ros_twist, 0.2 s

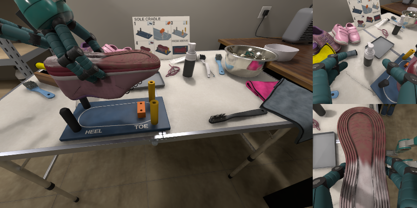R 464 93 179, 1 -47 -88, -100 -2 1, 71, tips 0 -45 145, 12 46 147, -12 41 146. L 574 246 201, 64 -54 -54, -64 -77 1, 75, tips 0 47 145, 12 -45 146, -12 -45 146. Base. Head -6 41. Camera 189 -8 294, 75 -8 -66, -10 -99 0

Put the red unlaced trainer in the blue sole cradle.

right_twist: {linear: {x: 0.000, y: 0.009, z: -0.035}, angular: {x: -0.01, y: -0.01, z: -0.01}}
right_gripper: {position: 0.056}
right_thumb: {thumb_x: 0.000, thumb_y: 0.000, thumb_z: 0.000}
right_index: {index_x: 0.000, index_y: 0.000, index_z: 0.000}
right_middle: {middle_x: 0.000, middle_y: 0.000, middle_z: 0.000}
left_twist: {linear: {x: 0.000, y: 0.000, z: 0.000}, angular: {x: 0.00, y: 0.00, z: 0.00}}
left_gripper: {position: 0.075}
left_thumb: {thumb_x: 0.000, thumb_y: 0.000, thumb_z: 0.000}
left_index: {index_x: 0.000, index_y: 0.000, index_z: 0.000}
left_middle: {middle_x: 0.000, middle_y: 0.000, middle_z: 0.000}
cmd_vel: {linear: {x: 0.000, y: 0.000}, angular: {z: 0.00}}
head: {pan: 0.00, tilt: 0.00}
